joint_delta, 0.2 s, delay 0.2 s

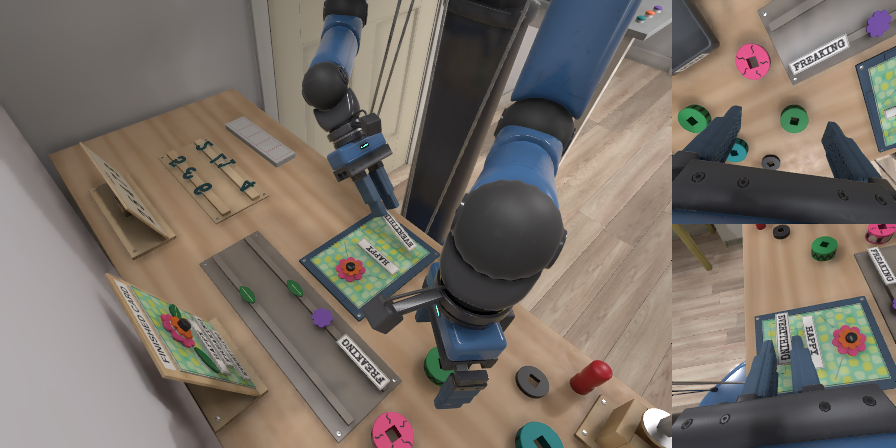R joints -36 -17 113 36 -66 126, 301 94 85, 8 72 -69, 99 -11 0, 20. L joints 13 11 103 0 -113 123, 481 310 119, 1 0 -100, -69 -73 0, 94. Torso joints 715. Camera 709 342 556, -50 -44 -74, -68 73 3

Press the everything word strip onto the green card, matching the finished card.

R475479488500539500496 L500500501500500500500
